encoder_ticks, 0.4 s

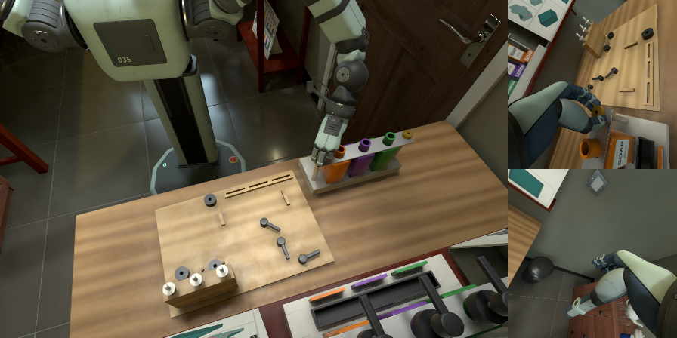R joints 169 36 40 88 78 -27 -37, 475 -329 1239, 1 1 -100, 96 -29 1, 81, tips 13 -10 103, 18 89 104, 3 90 105, -11 90 102. L joints 149 30 -52 107 -48 -19 -62, 404 453 935, 0 0 -100, -89 46 0, 18, tips 14 -24 104, 20 -54 105, 5 -55 105, -9 -35 48. Torso joints 697. Base. Camera 813 277 1536, -54 1 -84, 7 100 -3
3975,2461,2505,3050,2933,1743,1623,81,13,-10,103,18,89,104,3,90,105,-11,90,102,3745,2385,1461,3261,1504,1831,1344,18,14,-24,104,20,-54,105,5,-55,105,-9,-35,48,697,0,0,2048

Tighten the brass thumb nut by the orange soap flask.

3975,2461,2505,3050,2933,1743,1622,81,13,-10,103,18,89,104,3,90,105,-11,90,102,3601,2509,1608,2919,1306,1390,1130,3,13,-29,103,20,-52,104,5,-53,105,-9,-36,47,697,0,0,2048
